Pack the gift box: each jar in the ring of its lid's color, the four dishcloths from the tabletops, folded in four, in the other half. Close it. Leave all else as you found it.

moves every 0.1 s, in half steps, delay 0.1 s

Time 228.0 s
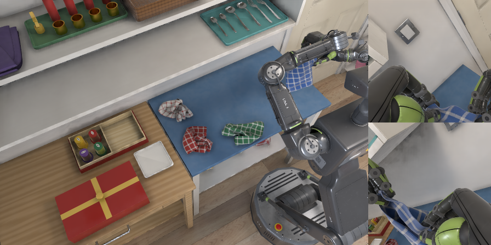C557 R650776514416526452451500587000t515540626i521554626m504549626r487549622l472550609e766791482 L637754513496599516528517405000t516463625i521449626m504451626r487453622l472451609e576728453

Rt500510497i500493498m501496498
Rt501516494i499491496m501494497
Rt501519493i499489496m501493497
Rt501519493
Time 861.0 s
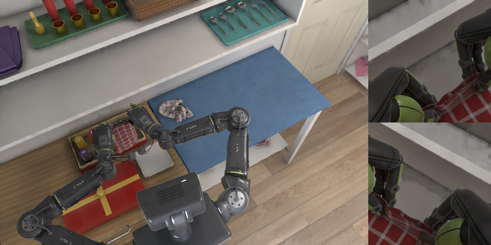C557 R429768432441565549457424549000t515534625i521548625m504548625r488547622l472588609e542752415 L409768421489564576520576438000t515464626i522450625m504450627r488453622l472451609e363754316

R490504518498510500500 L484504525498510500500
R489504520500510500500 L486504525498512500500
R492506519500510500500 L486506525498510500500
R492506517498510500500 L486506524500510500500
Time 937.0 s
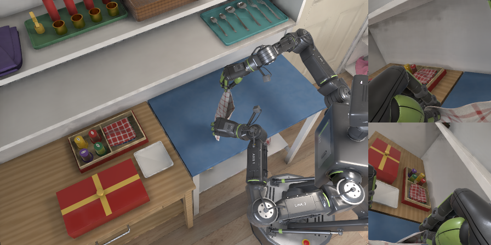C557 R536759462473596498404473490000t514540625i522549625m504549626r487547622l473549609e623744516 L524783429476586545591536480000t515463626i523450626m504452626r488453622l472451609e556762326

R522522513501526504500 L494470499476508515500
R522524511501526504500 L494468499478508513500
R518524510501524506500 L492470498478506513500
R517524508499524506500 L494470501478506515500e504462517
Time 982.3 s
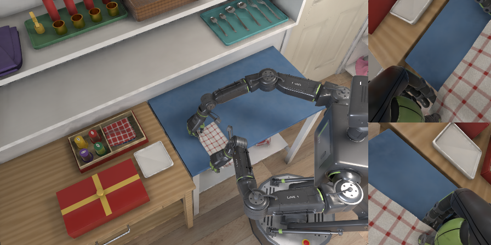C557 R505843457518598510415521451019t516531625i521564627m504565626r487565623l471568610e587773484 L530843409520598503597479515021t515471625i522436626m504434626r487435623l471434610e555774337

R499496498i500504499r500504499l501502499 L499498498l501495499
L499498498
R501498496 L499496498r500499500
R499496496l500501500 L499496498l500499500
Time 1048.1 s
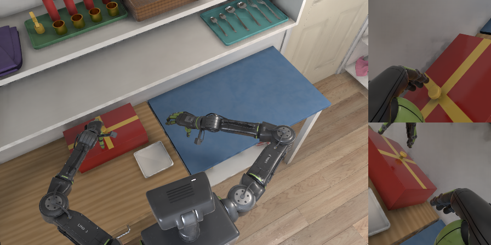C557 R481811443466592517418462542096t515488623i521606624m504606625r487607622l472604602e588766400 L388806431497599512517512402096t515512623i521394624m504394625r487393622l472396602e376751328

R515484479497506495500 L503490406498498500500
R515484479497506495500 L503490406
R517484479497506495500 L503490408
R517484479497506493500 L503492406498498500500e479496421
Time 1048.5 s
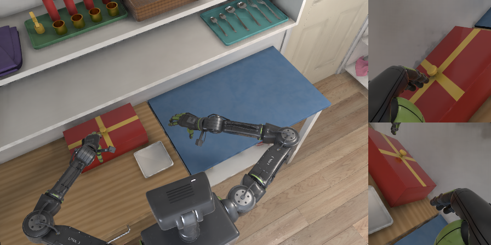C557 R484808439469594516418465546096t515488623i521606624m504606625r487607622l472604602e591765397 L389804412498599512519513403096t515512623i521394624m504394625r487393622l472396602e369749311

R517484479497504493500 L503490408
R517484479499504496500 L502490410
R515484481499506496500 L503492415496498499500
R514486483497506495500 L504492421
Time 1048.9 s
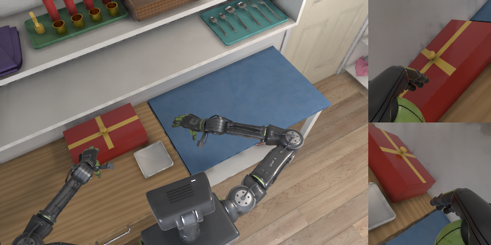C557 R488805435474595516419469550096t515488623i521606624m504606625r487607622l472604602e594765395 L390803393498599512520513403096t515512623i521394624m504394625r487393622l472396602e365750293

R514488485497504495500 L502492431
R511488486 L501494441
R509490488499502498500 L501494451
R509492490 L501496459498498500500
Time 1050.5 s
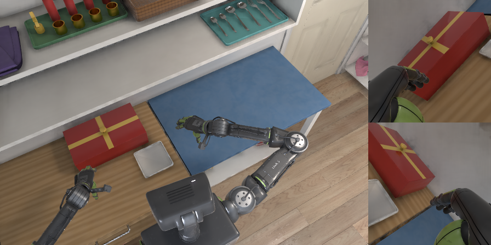C557 R492801430479597515420474554096t515488623i521606624m504606625r487607622l472604602e596764392 L391801371498599510522511403096t515512623i521394624m504394625r487393622l472396602e365756272

hold
hold
hold
hold
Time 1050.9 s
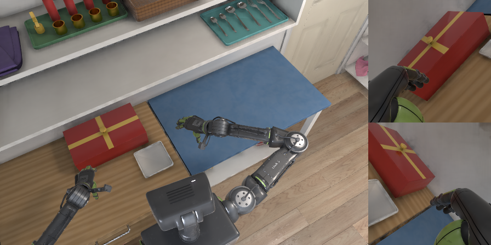C557 R492801430479597515420474554096t515488623i521606624m504606625r487607622l472604602e596764392 L391801371498599510522510403096t515512623i521394624m504394625r487393622l472396602e365756273

hold
hold
hold
hold
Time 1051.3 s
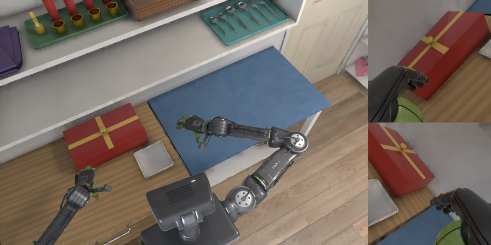C557 R492801430479597515420474554096t515488623i521606624m504606625r487607622l472604602e596764392 L391801371498599510522510403096t515512623i521394624m504394625r487393622l472396602e365756273

hold
hold
hold
hold
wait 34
done
